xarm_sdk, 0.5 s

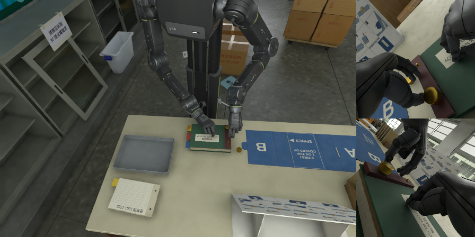R 331 231 828, 23 45 -86, 38 77 51, 0, tips 12 40 103, 20 41 105, 5 42 106, -8 35 51, -18 33 47. L 293 311 843, 0 0 -100, -94 -34 0, 31, tips 10 -20 104, 20 -64 106, 6 -63 105, -8 -34 55, -18 -33 50. Base. Camera 946 424 1720, -55 -35 -76, -45 89 -8
right.set_servo_cartesian([330.7, 231.3, 827.8, 149.5, 0.3, 153.4])
right.set_gripper_position(0)
right.move_thumb(12.2, 40.5, 102.6)
right.move_index(19.9, 40.6, 105.1)
right.move_middle(5.0, 42.2, 105.5)
right.move_ring(-8.1, 34.5, 51.4)
right.move_little(-18.3, 33.4, 47.1)
left.set_servo_cartesian([292.9, 311.4, 843.3, -180.0, 0.1, -70.2])
left.set_gripper_position(323)
left.move_thumb(9.6, -20.2, 103.9)
left.move_index(20.1, -63.7, 105.7)
left.move_middle(5.5, -63.1, 105.5)
left.move_ring(-8.4, -33.9, 55.3)
left.move_little(-17.6, -33.0, 49.8)
base.move(0.0, 0.0, 0.0)

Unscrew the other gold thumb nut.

right.set_servo_cartesian([330.0, 230.1, 818.5, 150.3, 0.1, 153.4])
right.move_thumb(12.8, 41.7, 102.3)
right.move_index(18.4, 36.3, 103.6)
right.move_middle(4.6, 35.3, 103.9)
right.move_ring(-8.2, 34.3, 50.7)
right.move_little(-18.1, 33.4, 47.2)
left.set_servo_cartesian([272.8, 289.9, 844.8, -180.0, 0.1, -70.3])
left.set_gripper_position(413)
left.move_thumb(14.5, -12.1, 104.6)
left.move_middle(5.6, -63.2, 105.5)
left.move_ring(-8.5, -34.7, 54.6)
left.move_little(-17.3, -33.1, 49.8)
base.move(-0.1, -0.1, 0.0)
